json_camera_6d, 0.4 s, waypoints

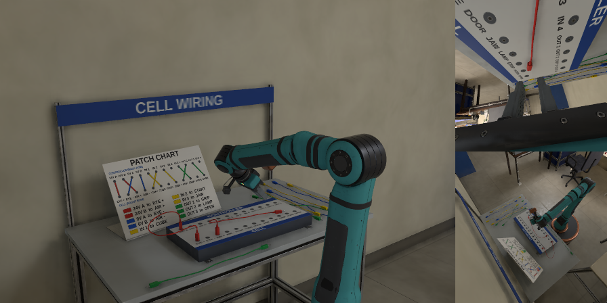R 132 168 1652, 58 63 52, -53 -19 82, 23. Camera 694, -2 -97 -24
{"arm": {"position": [0.132, 0.168, 1.652], "rotation": [-0.618, 0.752, -0.227, -0.534, -0.190, 0.824], "gripper": 0.023}}

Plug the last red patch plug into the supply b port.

{"arm": {"position": [0.183, 0.216, 1.697], "rotation": [-0.525, 0.849, 0.057, -0.260, -0.223, 0.940], "gripper": 0.023}}
